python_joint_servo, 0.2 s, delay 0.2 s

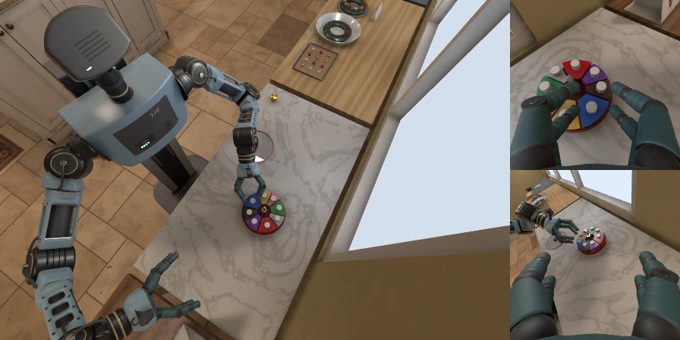R joints 58 54 -27 82 -64 90 -123, 535 -241 298, 16 84 -53, 89 -35 -30, 112, tips 19 -66 131, 19 66 131, -19 66 131, -19 -66 131. L joints 21 41 -31 130 42 -69 103, 484 83 129, 58 -49 -65, -65 -76 0, 40, tips 19 28 131, 19 -28 131, -19 -29 131, -19 28 131. Torso joints 655. Base. Camera 647 -96 946, -25 30 -92, 75 66 1
right.servo_j([1.006, 0.939, -0.473, 1.440, -1.122, 1.570, -2.142])
right.gripper.move(0.112)
right.move_thumb(0.019, -0.066, 0.131)
right.move_index(0.019, 0.066, 0.131)
right.move_middle(-0.019, 0.066, 0.131)
right.move_ring(-0.019, -0.066, 0.131)
left.servo_j([0.374, 0.714, -0.540, 2.275, 0.733, -1.198, 1.796])
left.gripper.move(0.040)
left.move_thumb(0.019, 0.028, 0.131)
left.move_index(0.019, -0.028, 0.131)
left.move_middle(-0.019, -0.029, 0.131)
left.move_ring(-0.019, 0.028, 0.131)
torso.move(0.655)
base.move(0.000, 0.000, 0.000)

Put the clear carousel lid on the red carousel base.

right.servo_j([1.007, 0.938, -0.474, 1.438, -1.124, 1.571, -2.142])
left.servo_j([-0.165, 1.236, 0.004, 2.368, 1.452, -0.894, 1.255])
